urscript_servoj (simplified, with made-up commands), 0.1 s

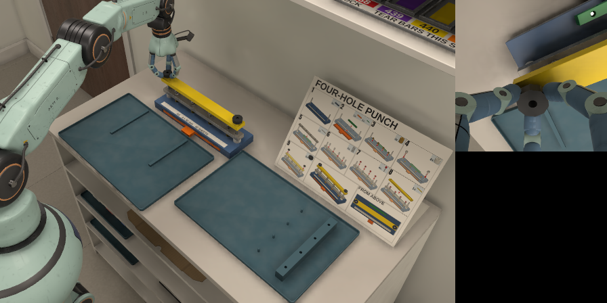R joints -21 67 38 -2 72 165, 655 245 132, 0 -1 -100, -81 -59 0, 25, tips 0 -20 146, 19 11 146, -16 11 146. Torso joints 319. Base. Camera -128 -815 1125, 49 48 -73, 70 -71 0
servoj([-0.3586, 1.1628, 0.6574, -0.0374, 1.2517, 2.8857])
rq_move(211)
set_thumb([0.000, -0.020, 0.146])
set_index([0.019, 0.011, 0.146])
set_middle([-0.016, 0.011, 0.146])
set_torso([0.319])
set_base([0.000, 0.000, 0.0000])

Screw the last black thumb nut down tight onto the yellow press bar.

servoj([-0.3581, 1.1627, 0.6578, -0.0361, 1.2508, 2.8846])
rq_move(237)
set_thumb([0.001, -0.013, 0.143])
set_index([0.008, 0.006, 0.141])
set_middle([-0.008, 0.005, 0.142])
set_base([0.000, 0.000, -0.0001])
